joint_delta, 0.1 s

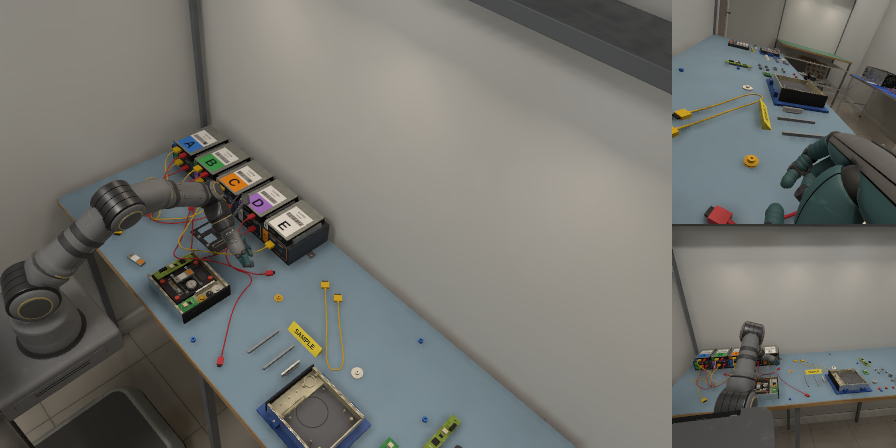R joints 16 48 25 85 111 -77 -10, 549 -137 70, 38 -30 -87, -56 -82 4, 9, tips 14 24 91, 15 55 92, 5 37 63. Torso joints 563. Base. Camera -49 -870 1203, 55 43 -72, 69 -72 10

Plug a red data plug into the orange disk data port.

R490425531575491519475499t500500500i500500500m500500500 B500500500
